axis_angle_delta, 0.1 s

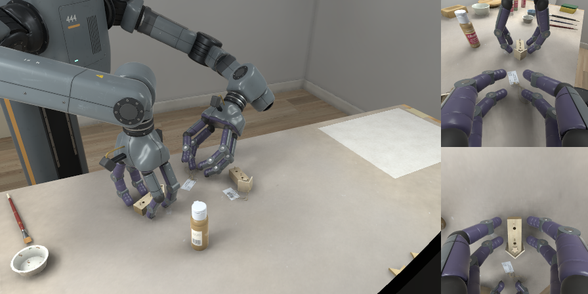R 513 -340 21, 0 -1 -100, -97 26 0, 47, tips 22 -33 176, 22 33 176, -22 33 175, -22 -33 175. L 572 -188 38, -21 -79 -57, -97 26 0, 30, tips 22 24 176, 22 -25 176, -22 -24 176, -22 24 176. Camera 863 -843 525, -29 80 -52, 94 35 2

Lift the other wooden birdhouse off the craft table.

right position: 0.0 0.0 0.0; gripper: 4.7; thumb: 0.0 0.0 0.0; index: 0.0 0.0 0.0; middle: 0.0 0.0 0.0; ring: 0.0 0.0 0.0
left position: 0.0 0.0 0.0; gripper: 3.0; thumb: 0.0 0.0 0.0; index: 0.0 0.0 0.0; middle: 0.0 0.0 0.0; ring: 0.0 0.0 0.0
